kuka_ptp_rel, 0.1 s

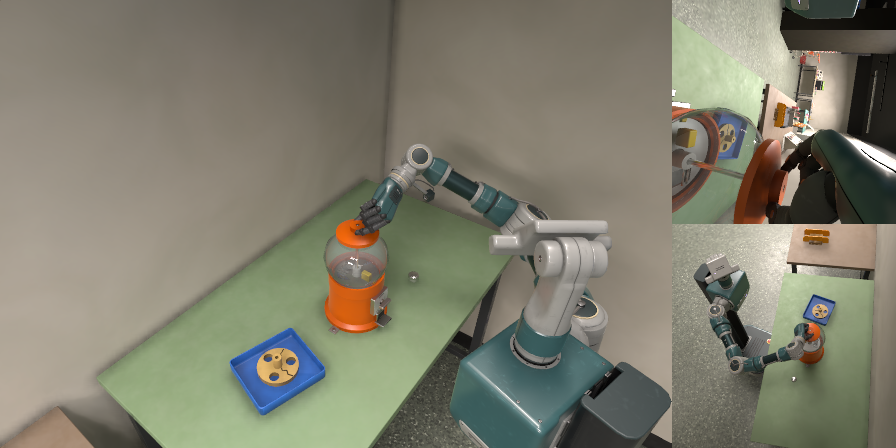R joints 84 42 -61 79 133 -80 -120, 584 -49 1161, 46 65 -61, -80 59 2, 20, tips 15 23 124, 15 71 125, 6 45 62, -10 43 56, -22 41 51. Torso joints 684. Base. Camera -162 555 1910, 64 -46 -61, -59 -81 -1

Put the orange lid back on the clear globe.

PTP_REL {A1 -0.10, A2 0.15, A3 -0.45, A4 0.14, A5 0.17, A6 0.35, A7 -0.37}
GRIP(4.9)
